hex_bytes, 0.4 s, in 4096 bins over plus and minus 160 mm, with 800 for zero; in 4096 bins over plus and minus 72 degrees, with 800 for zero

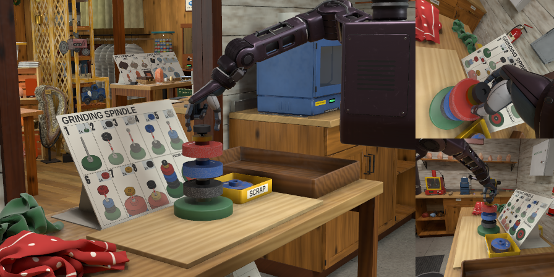R -16 235 1522, 1 100 1, -100 1 5, 37, tips 13 6 105, 13 73 106, 5 37 62, -8 34 55, -18 33 50. Base. Camera 1325, 0 17 99, 100 2 0

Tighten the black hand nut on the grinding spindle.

8018048057FF80242C8C4800800800800800800800800800800800800800800800800800800
